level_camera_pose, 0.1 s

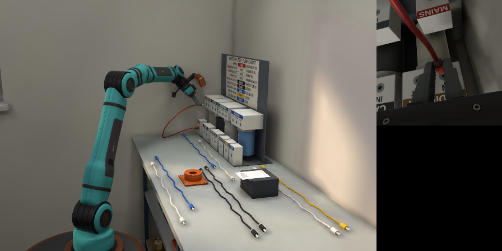R 61 423 2315, 60 78 14, -24 1 97, 13. Camera 623, 0 24 97, 100 0 0
R515606829560578514476501597013

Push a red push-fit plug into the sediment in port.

R516606829561578514476500597000
